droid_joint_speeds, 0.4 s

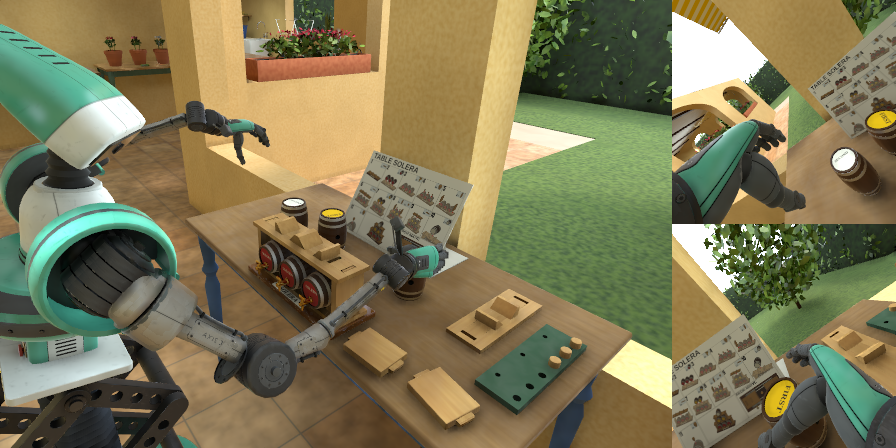R joints 46 20 -12 72 47 -33 55, 761 -208 159, 53 78 -34, 83 -56 0, 96, tips 15 -18 119, 21 111 121, 4 112 122, -13 113 118, -28 110 98. L joints 84 73 -57 115 45 -67 46, 601 327 316, 42 13 -90, -90 -6 -43, 81, tips 15 1 125, 21 -95 126, 4 -95 126, -13 -95 122, -27 -95 107. Torso joints 205. Base. Camera -24 -837 712, 57 69 -44, 78 -63 2

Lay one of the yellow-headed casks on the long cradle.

[0.00, -0.05, -0.14, -0.32, 0.27, 0.31, -0.30, 0.00, 0.000, 0.000, 0.000, 0.000, 0.000, 0.000, 0.000, 0.000, 0.000, 0.000, 0.000, 0.000, 0.000, 0.000, 0.000, 0.00, 0.00, 0.00, 0.00, 0.00, 0.00, 0.00, 0.16, 0.000, 0.000, 0.000, 0.000, 0.000, 0.000, 0.000, 0.000, 0.000, 0.000, 0.000, 0.000, 0.000, 0.000, 0.000, 0.001, 0.000, 0.000, 0.000]
